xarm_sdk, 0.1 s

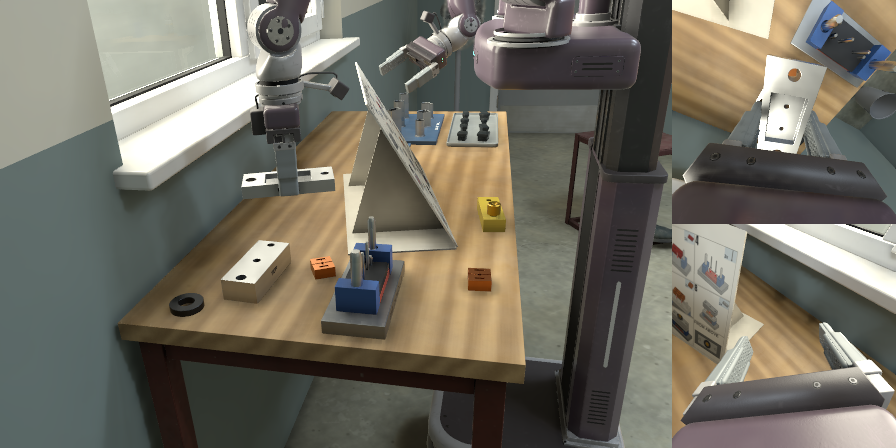R 349 -223 201, 68 59 -44, 73 -62 30, 94. L 409 432 167, 0 0 -100, -34 94 0, 58. Base. Camera 104 1225 471, 26 -87 -41, -96 -26 -6
right.set_servo_cartesian([348.6, -222.7, 200.7, 146.0, -58.0, 79.4])
right.set_gripper_position(850)
left.set_servo_cartesian([409.4, 431.7, 167.4, -180.0, 0.0, -160.3])
left.set_gripper_position(522)
base.move(0.0, 0.0, 0.0)

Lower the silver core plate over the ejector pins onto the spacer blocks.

right.set_servo_cartesian([348.5, -222.8, 200.7, 145.9, -58.0, 79.5])
left.set_servo_cartesian([387.3, 449.1, 171.5, -180.0, -0.1, -144.8])
left.set_gripper_position(430)
base.move(-0.2, 0.2, 0.0)
